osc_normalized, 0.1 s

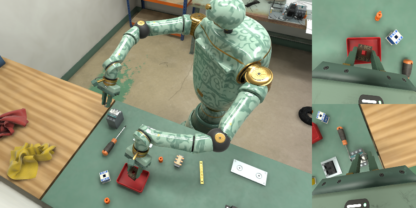R 678 -95 159, 41 23 -88, 51 -86 1, 22. L 673 276 84, 40 23 -89, 48 -88 -1, 40. Base. Camera 699 627 1006, -24 -57 -79, -91 42 -2

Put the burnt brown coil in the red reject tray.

[0.000, 0.000, 0.000, 0.000, 0.000, 0.000, 0.69, -0.001, 0.004, -0.002, -0.005, -0.004, -0.003, 0.46, 0.000, 0.000, 0.000]
